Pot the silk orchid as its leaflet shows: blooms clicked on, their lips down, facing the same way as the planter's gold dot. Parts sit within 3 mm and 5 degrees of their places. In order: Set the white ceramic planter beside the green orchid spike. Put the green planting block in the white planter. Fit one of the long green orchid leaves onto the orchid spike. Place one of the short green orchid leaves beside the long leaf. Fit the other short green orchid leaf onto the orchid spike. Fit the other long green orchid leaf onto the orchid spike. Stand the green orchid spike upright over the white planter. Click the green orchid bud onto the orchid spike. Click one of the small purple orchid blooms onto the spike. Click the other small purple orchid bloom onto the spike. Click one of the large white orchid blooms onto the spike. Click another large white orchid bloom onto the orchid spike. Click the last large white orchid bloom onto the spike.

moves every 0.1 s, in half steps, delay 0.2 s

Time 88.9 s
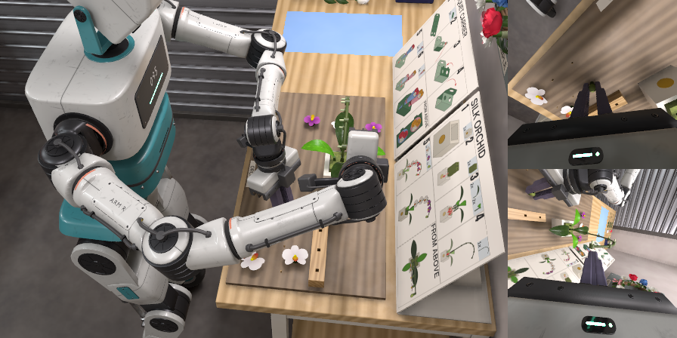C548 R537704442513550586508413549000e456692378 L503781455518597486562500578015e494722539

L500472500e506478499
L500470500
L500472500
L500478500
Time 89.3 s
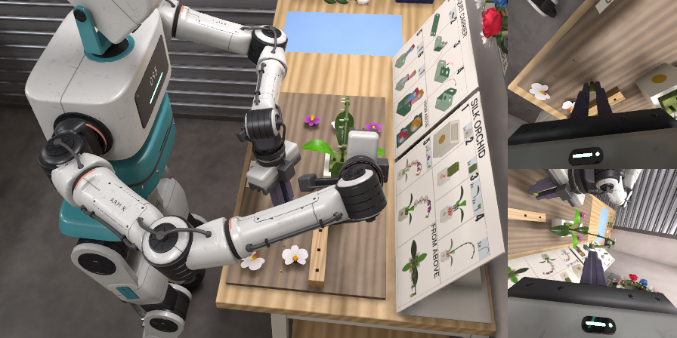C548 R537704442513550586508413549000e456692378 L503776455518597486562500578015e494719539

hold
hold
hold
R499500497 L505476493498506492500
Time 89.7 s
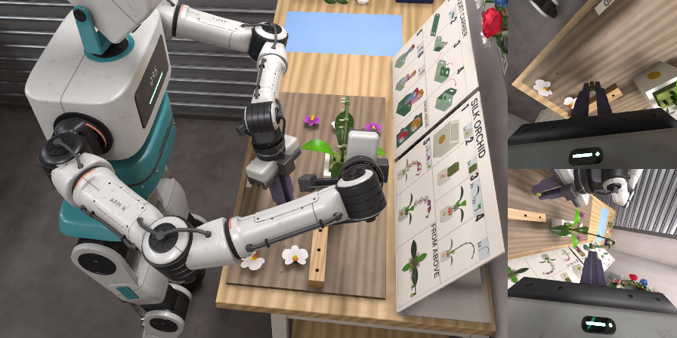C548 R537704442513550586508413549000e456692378 L502772455518597486562500578015e495717539

R499502494 L509446487496516481500
R499502494 L512416482498528464500
R499502494 L514400480499538451500
R499502494 L512400479502544441500
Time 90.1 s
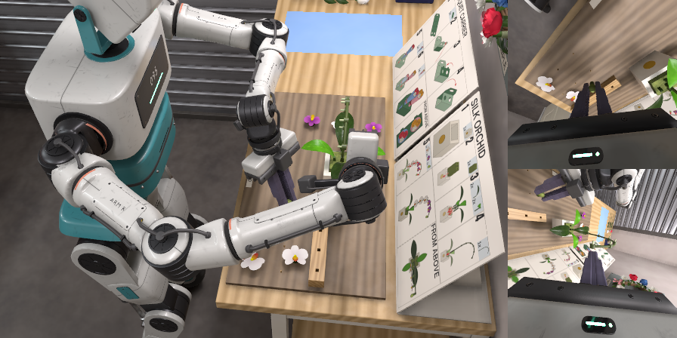C548 R537704441513550586508413549000e456692378 L504764453526595483568495573015e496714539

R496502495 L509406480506546434500
R494502498 L505412482511542430500e497424486
R494500501 L504416483515538428500
R494500501 L505416486519534426500
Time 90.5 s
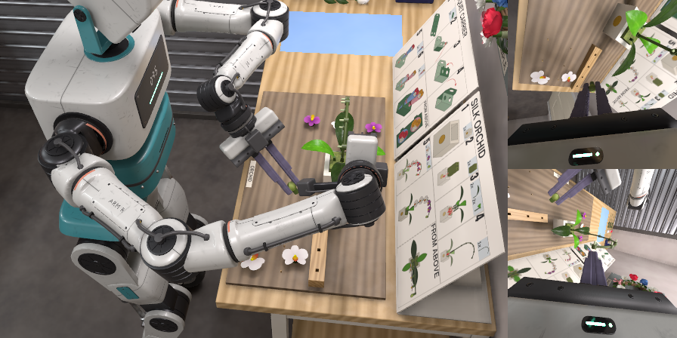C548 R536705440513550586508413549000e456693377 L506743449559575471578458547015e497700538

R496500502 L505414486525528425500
R496500502 L501408484527522424500
R496500499 L501404484528516427500
R496500499 L511410483526508438500e466428465
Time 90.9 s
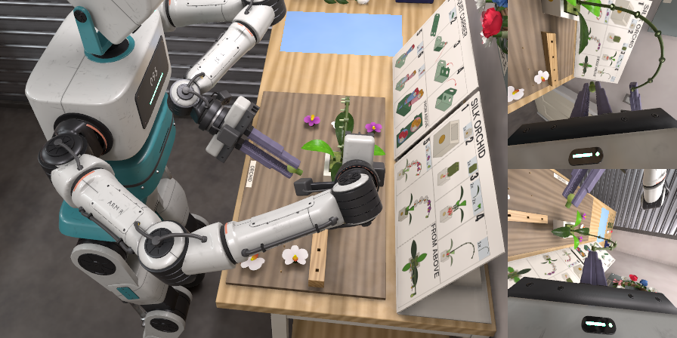C548 R535705441513550586508413549000e455693377 L507724446584539462549415520015e494684532

L527422485519504450500e470440480
R497502501 L548446487514502461500
L559470487512500472500
R500500500 L553488490507500486500
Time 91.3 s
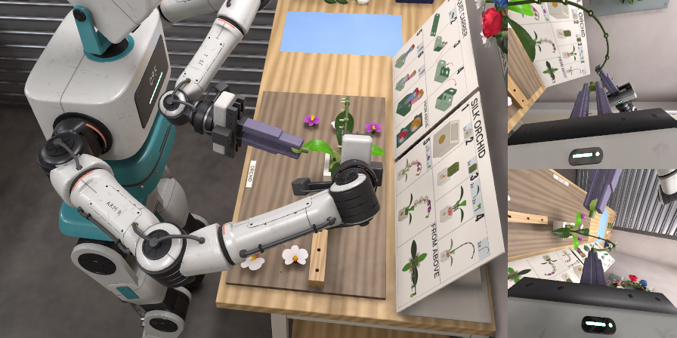C548 R534705441513550586508413549000e454693376 L511706442592507460508400502015e487669525

L538498494
R497498501 L520500499500500500500
hold
R500500500
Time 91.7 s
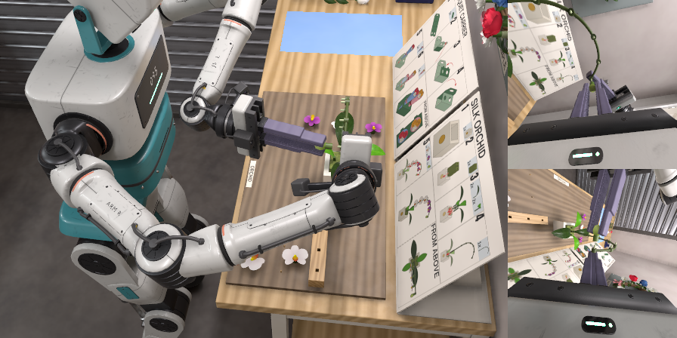C548 R534705441513550586508413549000e454693376 L521703440592499461498400498015e487667526

hold
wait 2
L503502499498500499500
L507504500497500501500
L510504500
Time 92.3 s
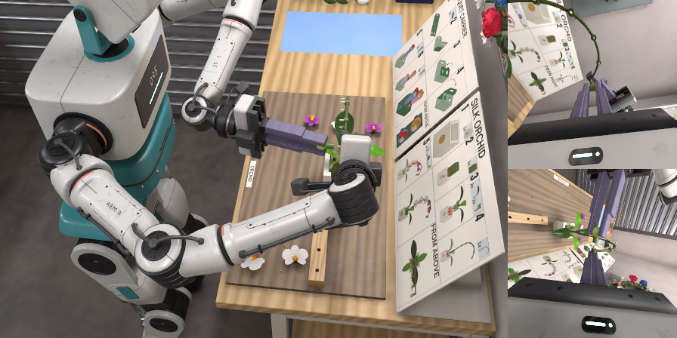C548 R534705441513550586508413549000e454693375 L521703440592499461498400498015e487667526

L510500500
L510498500
L508498498
L507500500
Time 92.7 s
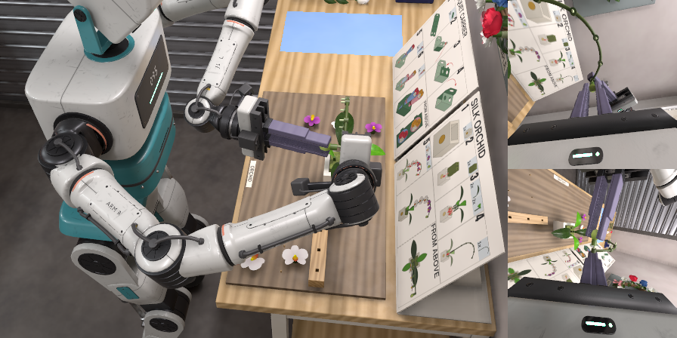C548 R534705441513550586508413549000e454693375 L523704440592499461499400499015e487668527

hold
hold
L499498502
L493498503e495494497
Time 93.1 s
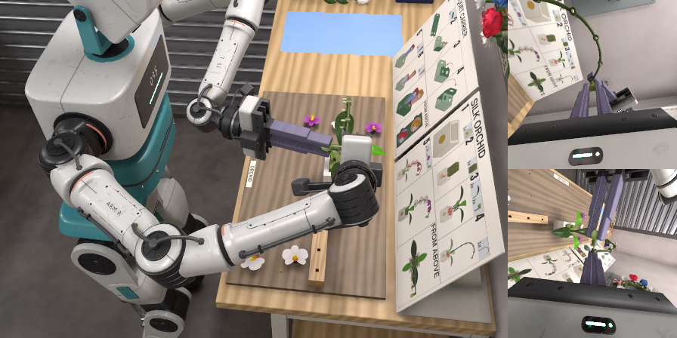C548 R534705441514550586508413549000e454693375 L523704440592499461499400499015e487668527

L489500502e495494494
L486500503
hold
hold
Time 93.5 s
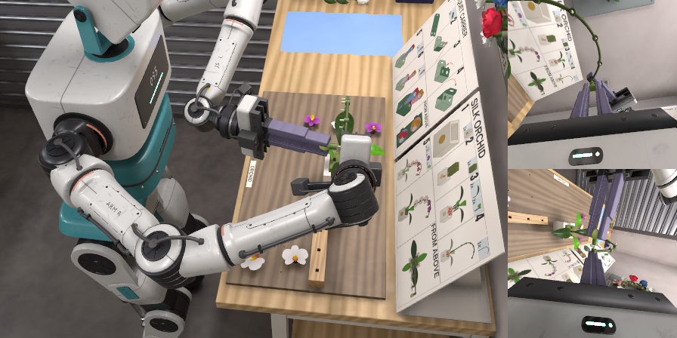C548 R534705441513550586508413549000e454693375 L522704440592499461499400499015e487667526

hold
L504500498494500501500
L507500497490498500500
L508500498493498500500
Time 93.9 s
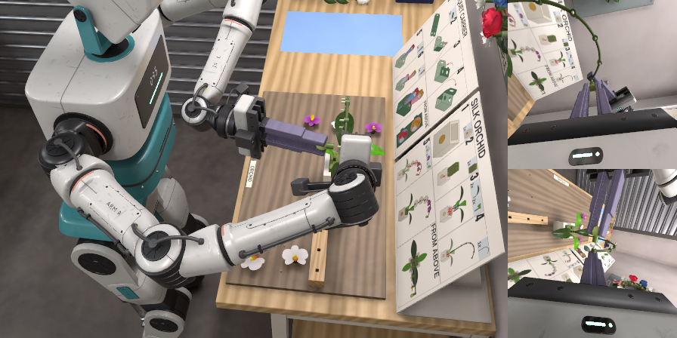C548 R534705441513550586508413549000e454693375 L521703441592499461499400500015e487667526

L508500498
L510498500
L510500500
L506500499
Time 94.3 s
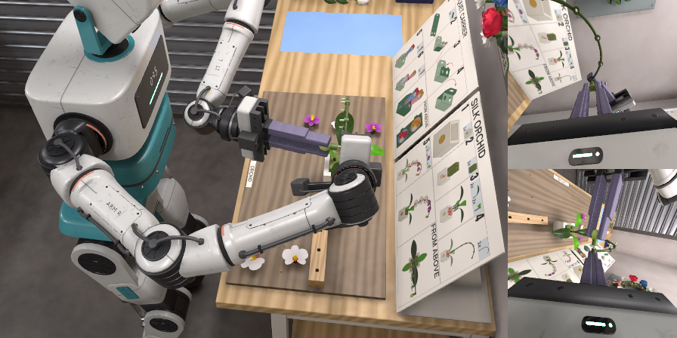C548 R534705441513550586508413549000e454693375 L523703440592497462499400504015e487669526

hold
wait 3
L503500499
R497500501500498500500 L510500500
R493502503499496502500 L517498500500498500500
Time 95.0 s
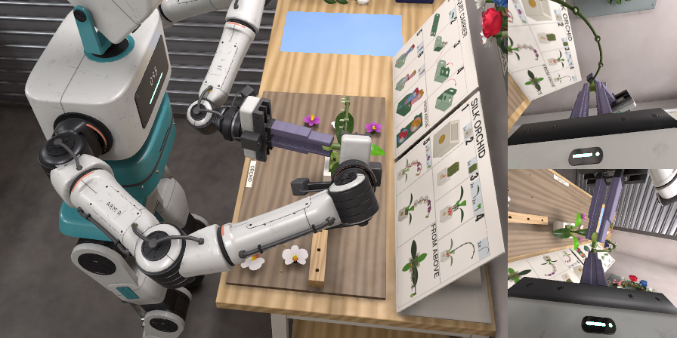C548 R534705441513550586508413549000e454693375 L524703440592498462499400504015e487669526

R489502505 L519498504
R483502508501494503500 L523496506498496499500
R477502509499492504500 L527496506498494499500
R474502509499490504500 L530496506
